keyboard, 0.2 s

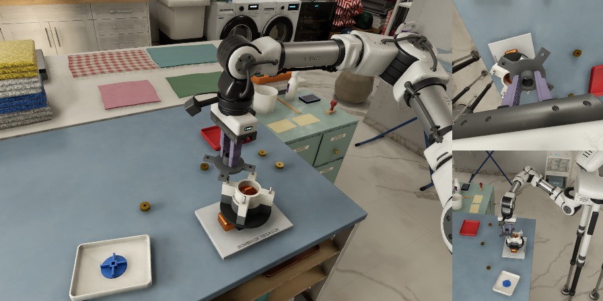R 36 400 515, 1 100 -1, -49 1 87, 27. Base. Camera 582, 4 60 80, 100 -7 0

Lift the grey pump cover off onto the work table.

> a38 f7 w23 x27
